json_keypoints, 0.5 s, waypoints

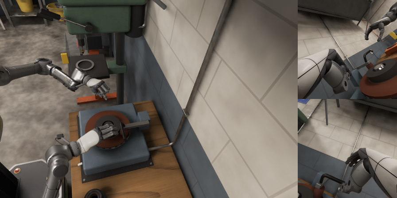R 654 -208 209, 72 34 -60, 64 0 77, 66, tips 12 10 134, 25 92 136, 6 92 135, -11 93 131. L 687 87 132, 51 -59 -63, -41 48 -78, 0, tips 23 -48 87, 19 -49 133, 6 -47 80, -11 -43 71. Camera 611 -716 998, 27 63 -73, 95 -29 10
{"right": {"points": [567.2, -248.6, 281.7, 625.8, -207.6, 176.1, 681.4, -207.7, 242.3], "thumb": [11.9, 9.8, 133.9], "index": [25.4, 92.3, 135.7], "middle": [6.0, 92.4, 135.2], "ring": [-11.3, 92.8, 131.5]}, "left": {"points": [625.9, 157.9, 207.5, 682.5, 91.5, 124.5, 690.6, 82.0, 140.0], "thumb": [22.5, -47.8, 86.5], "index": [19.4, -48.6, 133.0], "middle": [6.4, -46.9, 80.2], "ring": [-10.8, -43.4, 71.3]}}

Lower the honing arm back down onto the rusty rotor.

{"right": {"points": [563.8, -249.6, 283.9, 623.0, -209.6, 178.1, 678.4, -209.0, 244.9], "thumb": [11.6, 9.8, 133.8], "index": [25.3, 92.6, 135.7], "middle": [6.0, 92.7, 135.2], "ring": [-11.2, 93.1, 131.5]}, "left": {"points": [626.4, 158.6, 207.2, 683.0, 92.3, 124.1, 691.2, 82.8, 139.7], "thumb": [22.7, -47.9, 87.0], "index": [19.5, -48.4, 132.9], "middle": [6.2, -46.6, 80.2], "ring": [-10.9, -43.2, 72.1]}}
